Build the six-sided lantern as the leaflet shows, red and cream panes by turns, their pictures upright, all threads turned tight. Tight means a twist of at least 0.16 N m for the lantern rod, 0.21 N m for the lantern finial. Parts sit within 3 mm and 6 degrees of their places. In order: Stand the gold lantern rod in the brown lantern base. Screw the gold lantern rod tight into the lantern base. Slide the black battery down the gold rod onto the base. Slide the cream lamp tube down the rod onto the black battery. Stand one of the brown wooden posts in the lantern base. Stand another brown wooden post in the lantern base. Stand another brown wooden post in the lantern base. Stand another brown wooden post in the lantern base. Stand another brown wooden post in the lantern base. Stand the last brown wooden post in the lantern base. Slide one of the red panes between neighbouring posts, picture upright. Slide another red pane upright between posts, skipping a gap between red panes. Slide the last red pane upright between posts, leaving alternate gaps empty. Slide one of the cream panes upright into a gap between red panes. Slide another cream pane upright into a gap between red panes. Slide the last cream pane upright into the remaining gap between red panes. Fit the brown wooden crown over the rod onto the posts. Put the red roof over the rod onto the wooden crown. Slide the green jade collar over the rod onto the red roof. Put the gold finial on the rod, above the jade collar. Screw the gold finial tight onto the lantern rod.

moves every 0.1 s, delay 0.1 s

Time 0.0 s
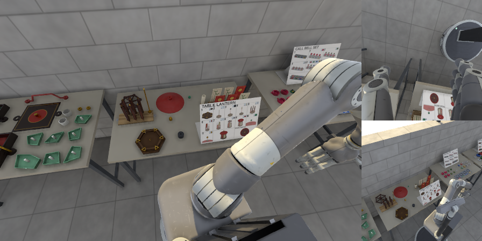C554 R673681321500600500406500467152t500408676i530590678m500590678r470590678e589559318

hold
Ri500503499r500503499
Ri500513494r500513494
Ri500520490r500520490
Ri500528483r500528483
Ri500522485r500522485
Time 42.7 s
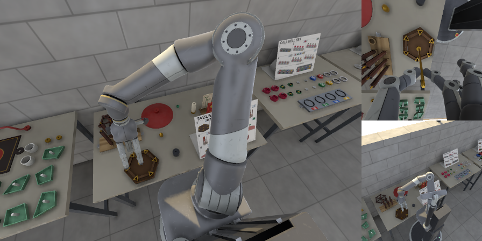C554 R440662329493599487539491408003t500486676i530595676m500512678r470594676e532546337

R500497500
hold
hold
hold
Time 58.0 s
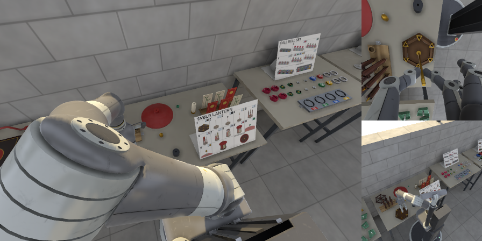C554 R440668329502600492530492405002t500486676i530595676m500512678r470595676e474542262

R500500500t500497500m500502500
R500500500500500500500t500496499m500503499
Rt500492500i500512494m500507500r500512494
Rt500494500i500520489r500517491
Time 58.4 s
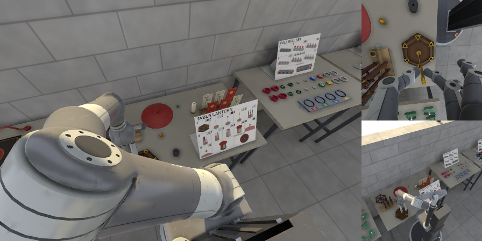C554 R440668329502600492524492403008t500483676i530595676m500515678r470595676e472543260

Ri500520488r500517490
R500500500500499500500t500498500i500516489r500516489
R500500500500489500500i500511491r500513490
R500500500500475500500i500508493r500510492
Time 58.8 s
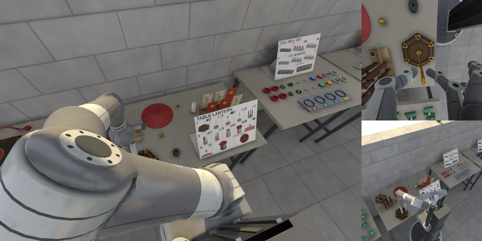C554 R440668329502600492524492403020t500478676i530616664m500521678r470614665e472543260

R501500500500461500500i500505496r500506495
R501500500500450500500
R500499500500446500500i500501499
R499499499500446500500
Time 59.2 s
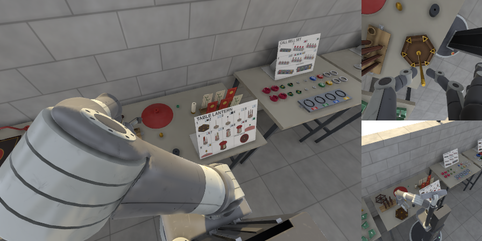C554 R440668329506600494573492432021t500477676i530625657m500521678r470624657e477539265

R500500499500446500500
R500500499500446500500
R500500499500446500500i500503497
R501500499500446500500i500503497
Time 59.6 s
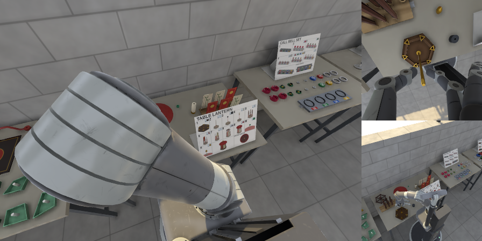C554 R440668329509600500599491510021t500477676i530620661m500521678r470624657e483535271

R501499500500446500500i500503497
R501499500500446500500i500503497
R500500500500447500500i500503497
R500500500500448500500i500507494
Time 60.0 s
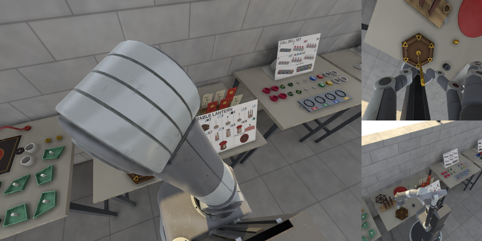C554 R440668329505600507557491581021t500477676i530618663m500521678r470624657e491532276

R501500499500450500500i500507494
R501499500500452500500
R501500500500453500500i500503497
R501500501499455500500
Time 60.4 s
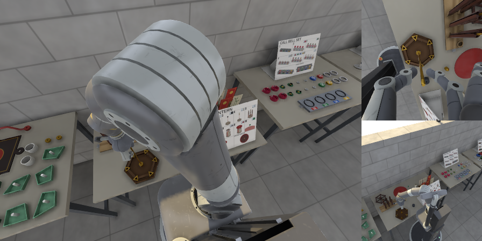C554 R440668328499600509482491598021t500477676i530624658m500521678r470624657e497529281

R501500500499457500500
R501499500500458500500
R501500500500458500500e504499504
R500500501500458500500
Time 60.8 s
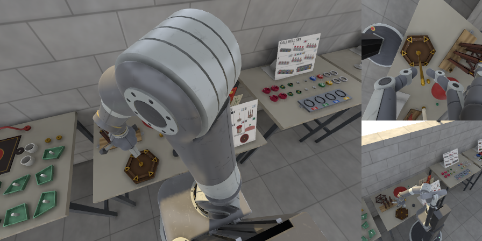C554 R440668328494600506424491564021t500477676i530625657m500521678r470624657e501528284

R500500501500458500500
R501500501499459500500
R500500501499459500500
R500500501500458500500
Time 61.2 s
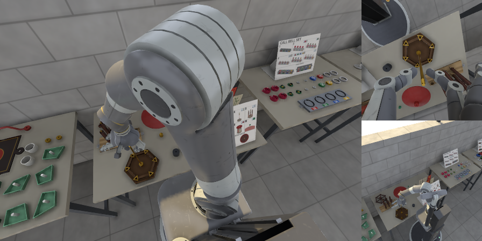C554 R440668328492600501400492505021t500477676i530625657m500521678r470624657e502528287

R500500500500457500500
R500500500500457500500
R500500501500456500500
R499500501500454500500e495503506
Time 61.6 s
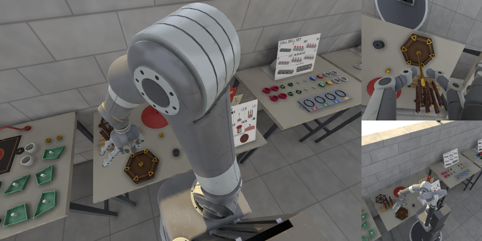C554 R440668329493600496419492442021t500477676i530625657m500521678r470624657e501529290

R500500500500453500500
R499500500500452500500t500505500m500495500
R500500501500450500500
R500500501500453500500m500495500
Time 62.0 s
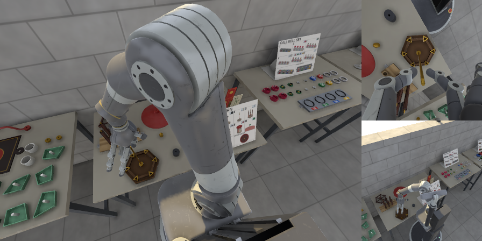C554 R440668329498600492479492403019t500478676i530625657m500520678r470624657e500530294

R499500500500462500500t500505500m500494500
R500500499500474499500t500505500m500495500
R500500500500488499500t500505500m500494500
Rt500505500m500494500
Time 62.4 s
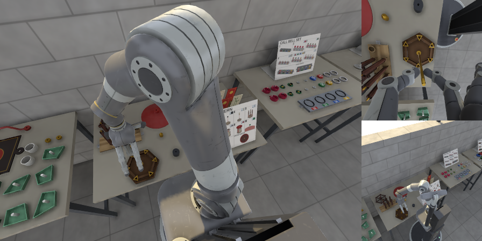C554 R440668329503600492537491408007t500484676i530625657m500514678r470624657e499531296

Rt500504498i500498501m500491496r500499501
Rt500511495i500493506m500480490r500493506
R500500500500506500500t500517491i500493506m500471484
R500500500500518501500t500517491i500492506r500492506
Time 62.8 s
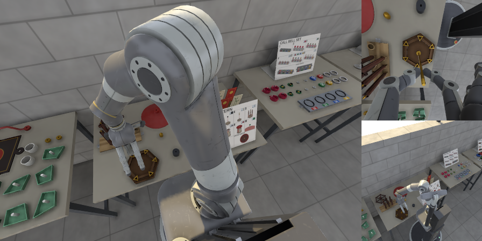C554 R440668329504600492539491408003t500485676i530622659m500512678r470623658e499531296

R500499500500531501500t500518492i500492506m500471485r500492506
R501499500500543500500i500492506r500492506e501498492
R500499500500549500500i500492505r500492505
R500499500500549500500i500492505r500492505
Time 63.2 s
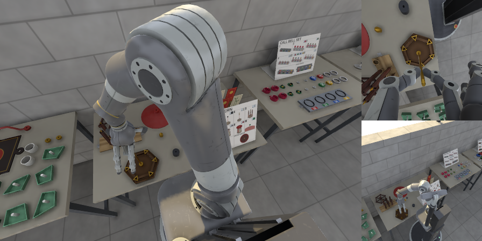C554 R440668329499600491495491401001t500487675i530613666m500511678r470613666e499530294

R501499500500549500500i500492505r500492505
R500499500500547500500i500492505r500492505
R500499500500545500500i500492504r500492505
R500499500500544500500
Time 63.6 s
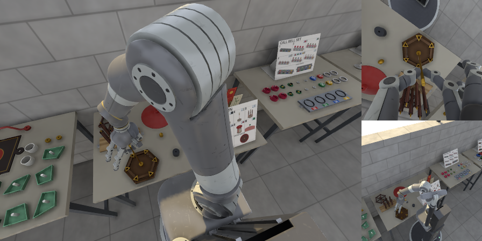C554 R440668329494600494428491431001t500486675i530603672m500511678r470603672e501529291

R500499500500543500500i500495502
R500499500500543500500
R500499500500542500500
R500499500500541500500e498499490
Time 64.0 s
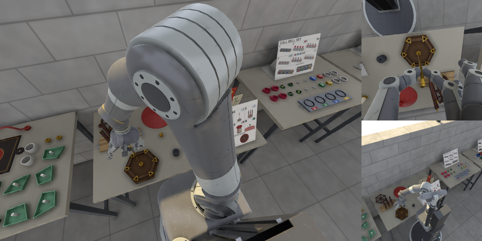C554 R440668329492600499401492492001t500486675i530596675m500511678r470598676e502529288

R500499500500541500500
R500499500501541500500
R500499500500542500500
R500499500500542500500
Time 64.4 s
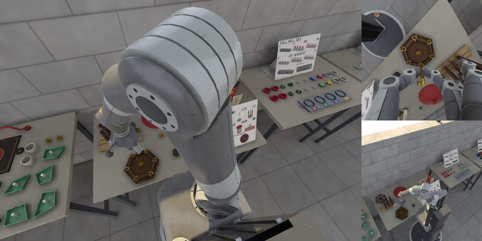C554 R440668329493600505416491553001t500486676i530596676m500511678r470598676e501528284

R500499500500542500500
R500499500500544500500
R499499500500545500500
R499500500500546500500e487504489
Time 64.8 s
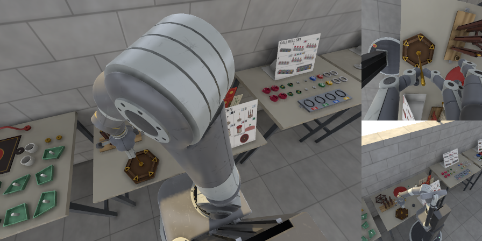C554 R440668329497600508467492594001t500486676i530596676m500511678r470598676e498529281

R500500500500549500500
R500499500500551500500
R500500500500552500500
R499500501500553500500
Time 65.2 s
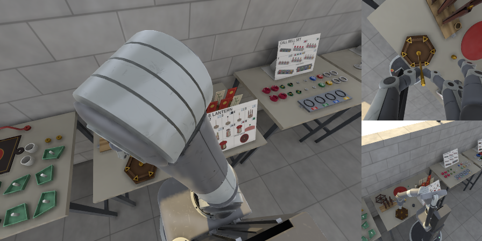C554 R440668329503600507540492591001t500486676i530596676m500511678r470598676e492531277

R499499500500553499500
R500500501500553499500e482508488
R500500501500553500500
R500499501500553500500
